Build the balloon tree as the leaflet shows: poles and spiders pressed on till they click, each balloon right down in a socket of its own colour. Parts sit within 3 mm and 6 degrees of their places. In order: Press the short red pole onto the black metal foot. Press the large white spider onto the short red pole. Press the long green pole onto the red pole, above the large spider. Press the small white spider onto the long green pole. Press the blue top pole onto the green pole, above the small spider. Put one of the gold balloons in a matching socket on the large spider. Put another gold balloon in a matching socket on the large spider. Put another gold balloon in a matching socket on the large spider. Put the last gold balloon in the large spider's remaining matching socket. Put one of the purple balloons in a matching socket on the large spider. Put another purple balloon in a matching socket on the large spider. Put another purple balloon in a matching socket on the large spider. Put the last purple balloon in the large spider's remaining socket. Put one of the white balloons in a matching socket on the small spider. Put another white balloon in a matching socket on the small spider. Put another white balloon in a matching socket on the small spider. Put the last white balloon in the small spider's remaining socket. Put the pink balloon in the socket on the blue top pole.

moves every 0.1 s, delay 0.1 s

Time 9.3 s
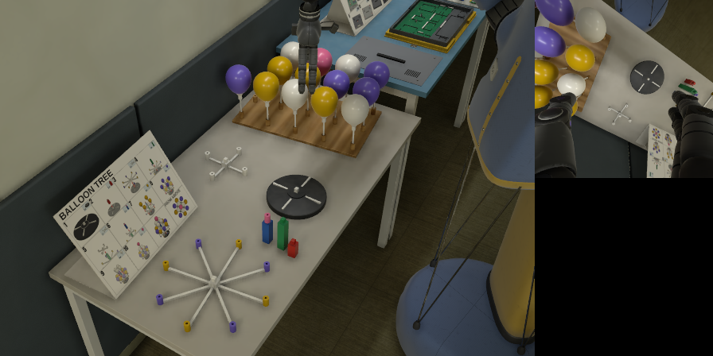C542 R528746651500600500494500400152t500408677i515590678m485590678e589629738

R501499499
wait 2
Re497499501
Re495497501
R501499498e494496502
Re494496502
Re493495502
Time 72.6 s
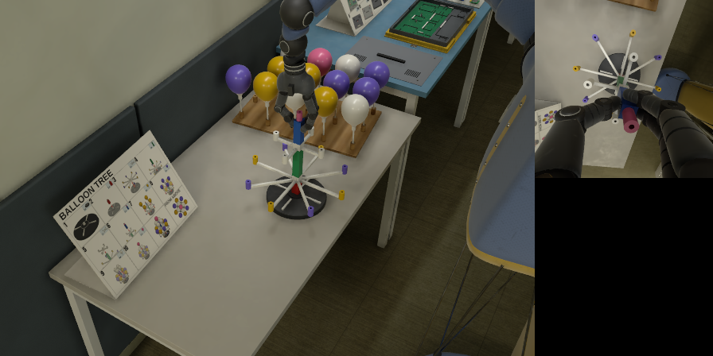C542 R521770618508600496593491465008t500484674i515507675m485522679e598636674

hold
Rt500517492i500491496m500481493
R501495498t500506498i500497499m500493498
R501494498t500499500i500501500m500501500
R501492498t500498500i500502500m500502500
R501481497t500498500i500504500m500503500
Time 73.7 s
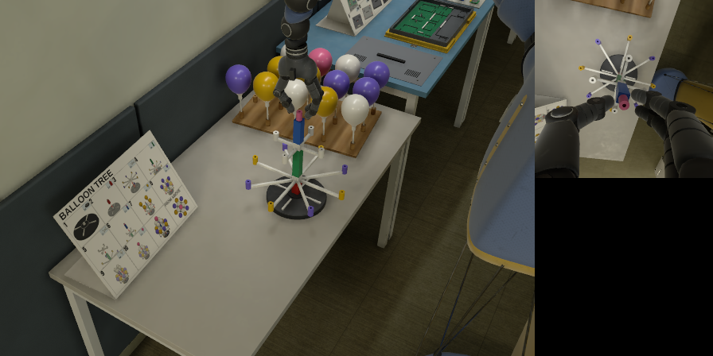C542 R522754621506600495592492463058t500459676i515538677m485541678e605627675

R516508539495514503500t500474501i500527501m500527500
R517513541494517505500t500482500i500520500m500518499e551523527
R517516541495518505500t500490500
R517516540495518506500
R517517539495517506500m500501500
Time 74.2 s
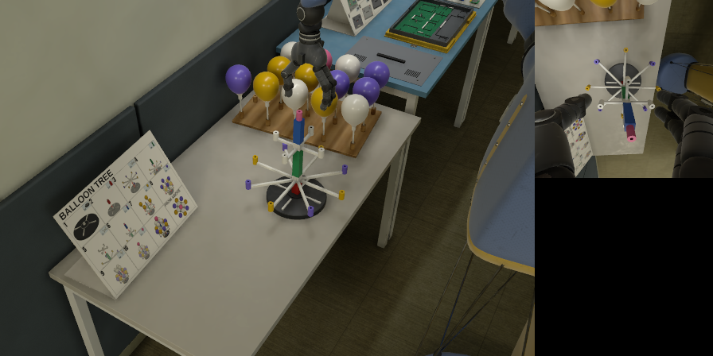C542 R531762643496599485578494438111t500433677i515566678m485566678e632639689

R518517540496517506500e555526517
R518517540497518507500e553526513
R517516540497518507500e555537512
R518516540497518507500e555536509
R518518541497518507500
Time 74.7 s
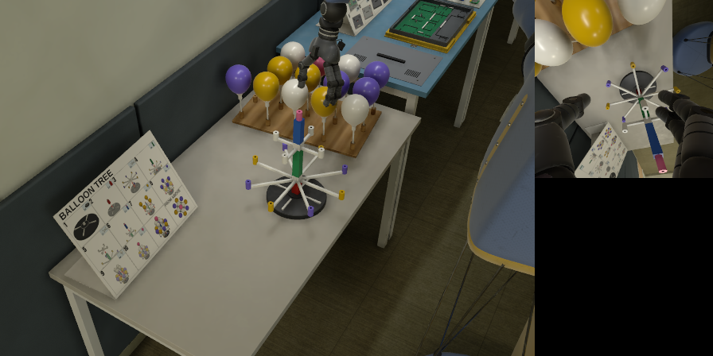C542 R539772665479596482554496416111t500433677i515566678m485567678e660655696

R517516540498517508500
R517517538499517508500
R516516536500517508500
R515514533500515507500
R511510525500512506500
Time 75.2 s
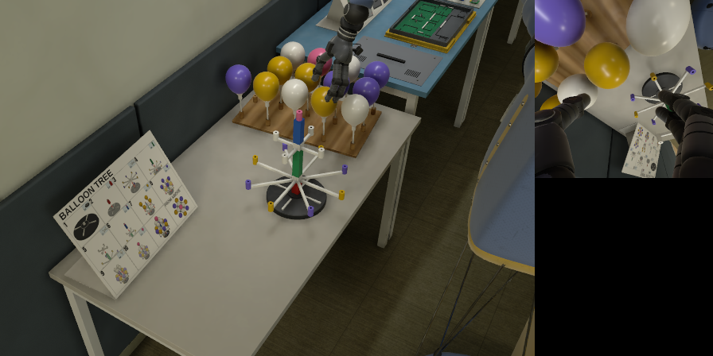C542 R547780684464592488529499404111t500433677i515566678m485567678e683665696

R507506516500508504500
R504502507500504502500
hold
hold
hold
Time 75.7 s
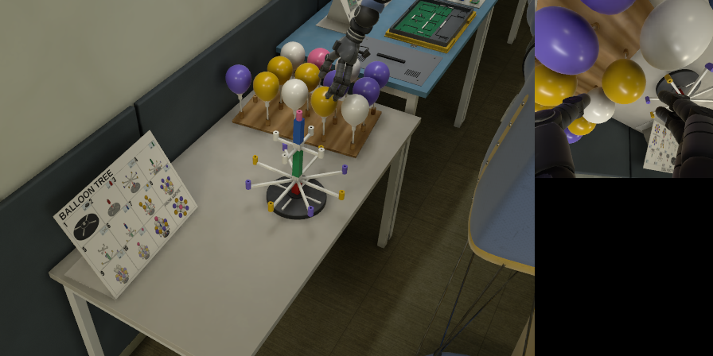C542 R549783691459591491520499402111t500433677i515566678m485567678e688667695

R498507498t500505500i500496500m500495500e493497501
R497517499i500495500m500494500
R497525499i500495500m500494500
R499528499i500495500m500494500
R500523499t500501500i500495500m500494500
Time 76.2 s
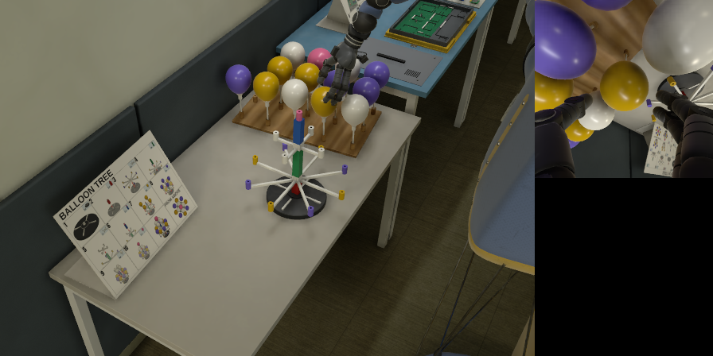C542 R548793691459591491520499402101t500437677i515561678m485560678e683668696

R501517498t500502500i500495500m500494500
R501509498t500503500i500495500m500494500
R501503498t500504500i500495500m500495500
R500500499t500504500i500495500m500495500
Rt500504500i500495500m500495500
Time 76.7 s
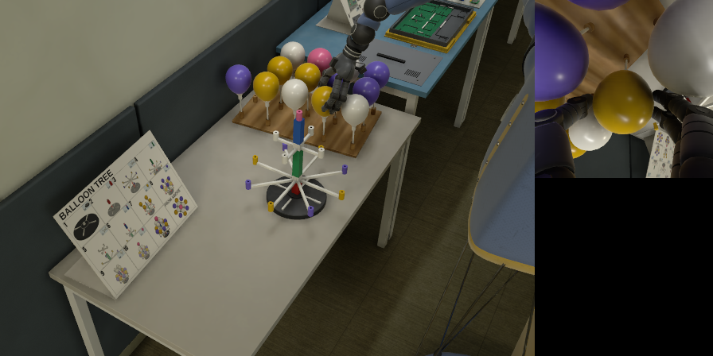C542 R548799691459591491520500402090t500440677i515554678m485553678e681669696

Rt500499500i500495500m500499500
Rt500502500i500498500m500498500
Rt500507500i500495500m500495500
Rt500513500i500492500m500491500
R501495498i500491500m500490500e501503500
R501491498t500513499i500489499m500489499e503505500
R501484499
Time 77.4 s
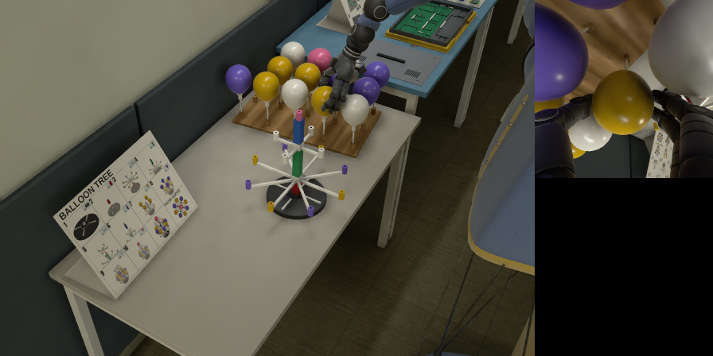C542 R548798691459591491520500402085t500443677i515552678m485550678e682670696

R500476498
R496463495
R491454490
R479456481
R468465471501500500500
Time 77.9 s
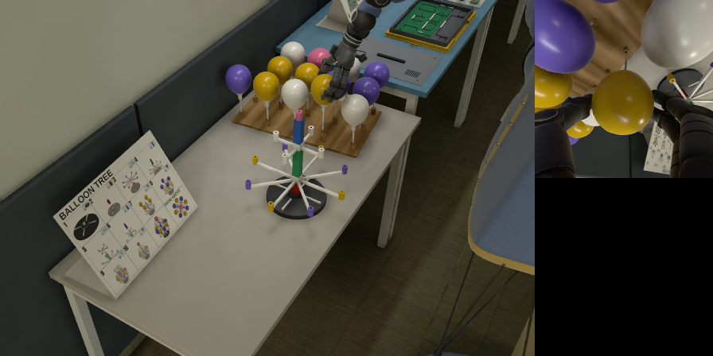C542 R545781688458590492519500402085t500443677i515551678m485550678e684667696

R460477465e459487503
R457485462
R456490461
R458492462
R458491462500500501500e452495497
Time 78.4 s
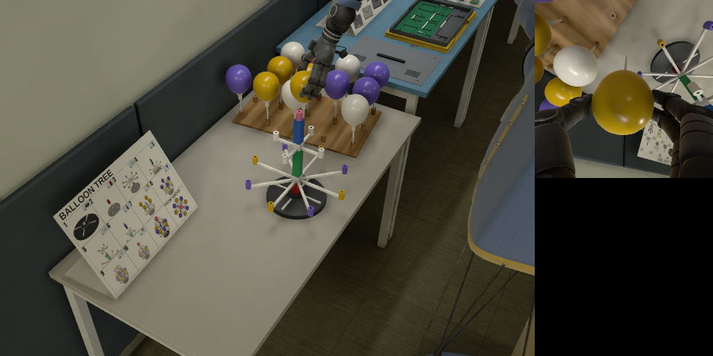C542 R523773670458591492519501402085t500443677i515551678m485550678e659662696

R458491461e451493495
R458492459e450493493
R460492457501500501500e451494491
R464492455e454496490
R469491452e457497489
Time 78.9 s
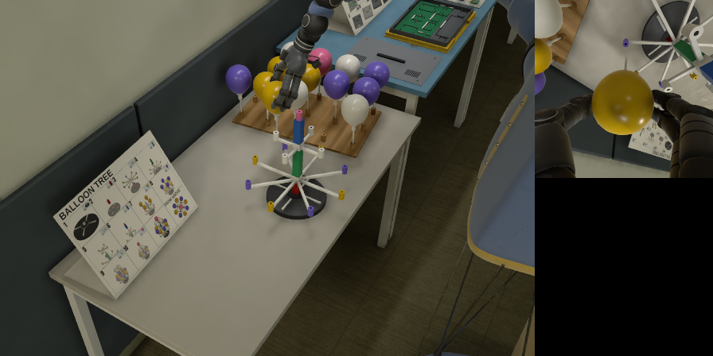C542 R499769647457590493519501402085t500443677i515551678m485550678e633658692

R475491449e459497488
R481491445500499501500e462496487
R490491443
R499492442500500501500
R508493443
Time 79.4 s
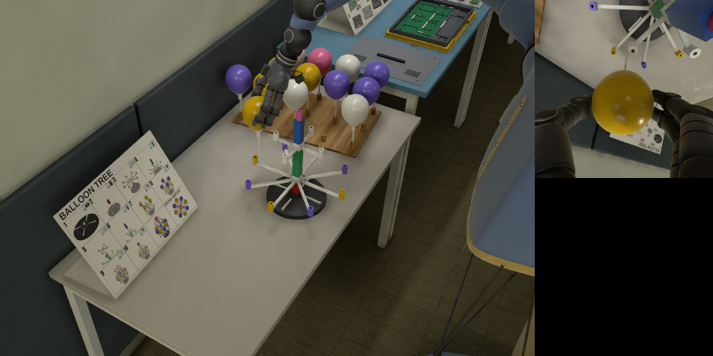C542 R491765621457590493520502402085t500443677i515551678m485550678e613655685

R514493443e478496490
R518495444e476494488
R519499445e473497486
R518509450500499500500
R515518459
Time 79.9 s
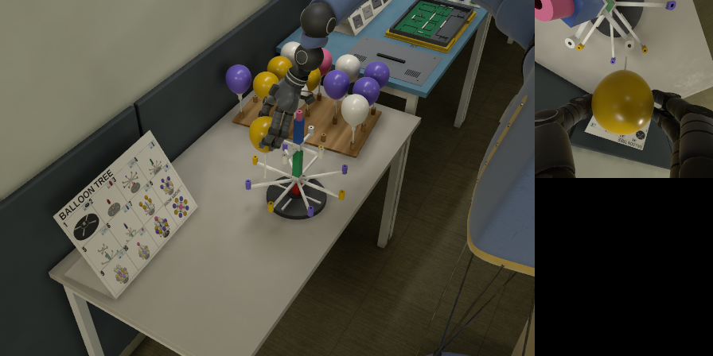C542 R499765590456589493520502402085t500443677i515551678m485550678e599654678

R509521475500500500500
R504519489
R502510497
R502503498
hold
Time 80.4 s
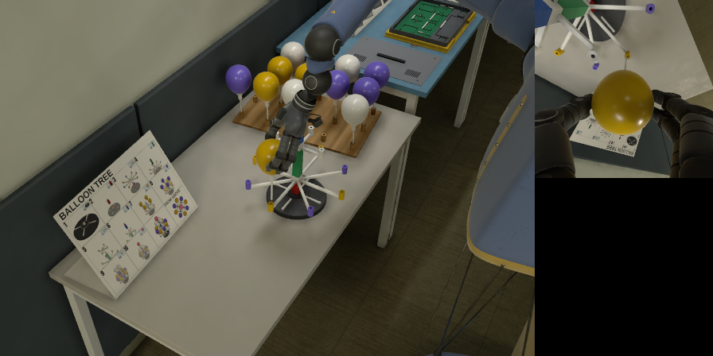C542 R502773584456589493519502402085t500443677i515551678m485550678e594659676

hold
R499502497
R498505496
R498506497
R498504498e498502499
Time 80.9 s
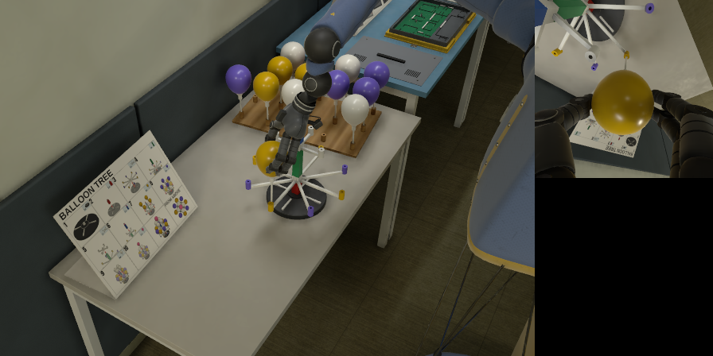C542 R501775583456589493520502402085t500443677i515551678m485550678e593661676

R500504498
R501504498
hold
hold
hold
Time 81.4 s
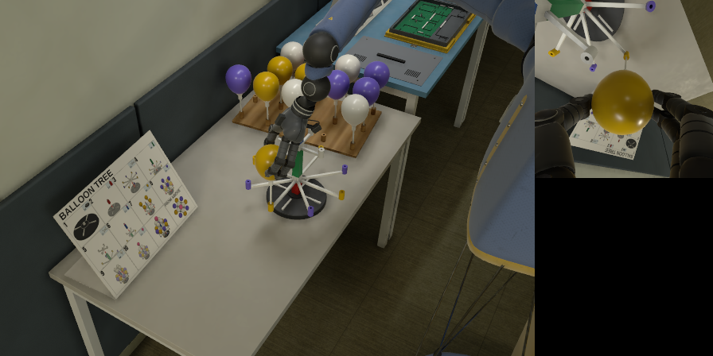C542 R501777583456589493520502402085t500443677i515551678m485550678e593661675

R501504498
R501508498
R501509499
R501508499
R500506499
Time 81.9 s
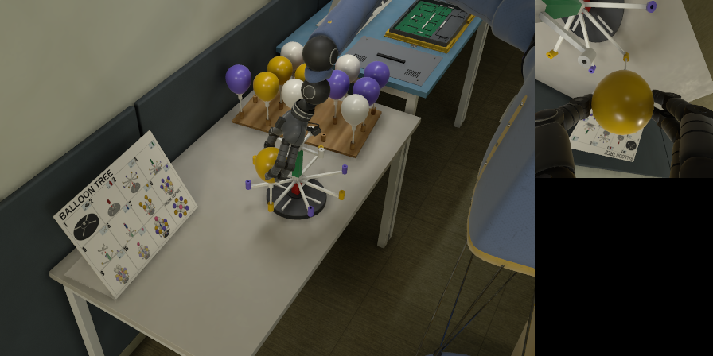C542 R501781583456589493520502402085t500443677i515551678m485550678e592664675

R500503498
hold
hold
hold
Rt500506500i500495500m500495500
Rt500500501i500499500m500500501
